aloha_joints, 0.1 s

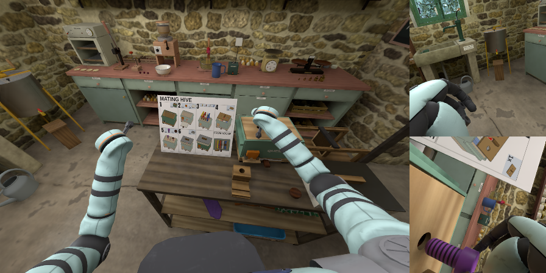R joints 35 36 -19 90 21 -79 6, 613 -366 1136, 35 -74 -57, 91 42 0, 17, tips 13 19 104, 12 59 105, 5 37 53. L joints 21 12 -6 116 18 -126 133, 497 301 1135, 57 -5 -82, -19 -98 -7, 23, tips 14 -14 91, 14 -64 91, 5 -36 62. Torso joints 431. Base. Head -6 45. Camera 76 -10 1566, 70 -8 -71, -11 -99 0
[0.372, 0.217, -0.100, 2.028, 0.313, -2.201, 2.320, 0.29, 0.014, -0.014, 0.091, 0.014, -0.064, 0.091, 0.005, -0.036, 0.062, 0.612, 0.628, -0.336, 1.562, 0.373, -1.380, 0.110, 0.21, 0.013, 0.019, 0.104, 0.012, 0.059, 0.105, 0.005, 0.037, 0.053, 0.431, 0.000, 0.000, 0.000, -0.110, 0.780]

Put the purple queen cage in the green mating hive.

[0.373, 0.217, -0.100, 2.028, 0.313, -2.201, 2.320, 0.29, 0.014, -0.014, 0.091, 0.013, -0.065, 0.092, 0.005, -0.036, 0.062, 0.610, 0.626, -0.345, 1.545, 0.372, -1.358, 0.101, 0.02, 0.015, 0.044, 0.096, 0.016, 0.034, 0.096, 0.005, 0.037, 0.053, 0.431, 0.000, 0.000, 0.000, -0.110, 0.780]
